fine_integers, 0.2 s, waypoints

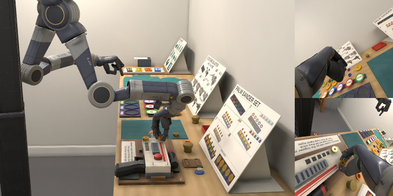R 449 -214 64, 1 1 -100, -30 95 0, 16, tips 16 31 124, 24 62 125, 6 61 124, -10 43 56, -22 42 51. L 409 276 220, 62 -16 -76, -74 20 -64, 0, tips 21 -44 80, 17 -48 124, 6 -44 74, -10 -40 66, -22 -39 59. Base. Camera -38 -1516 614, 30 91 -27, 95 -31 1
44866,-21386,6401,-4703,30993,89,1574,1560,3074,12390,2431,6169,12504,621,6126,12436,-1035,4295,5622,-2192,4173,5091,40943,27585,21985,-15874,20725,-7523,0,2127,-4439,8024,1720,-4785,12436,602,-4367,7437,-982,-4010,6590,-2238,-3862,5947,0,0,0

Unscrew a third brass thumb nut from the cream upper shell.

44833,-21369,6503,-4737,31054,44,97,1476,4869,11802,2228,5197,12184,611,5481,12151,-1048,4324,5612,-2145,4158,5110,40848,27619,22006,-15878,20724,-7530,0,2090,-4426,8078,1722,-4831,12462,624,-4367,7452,-979,-4011,6581,-2238,-3869,5974,-5,6,4
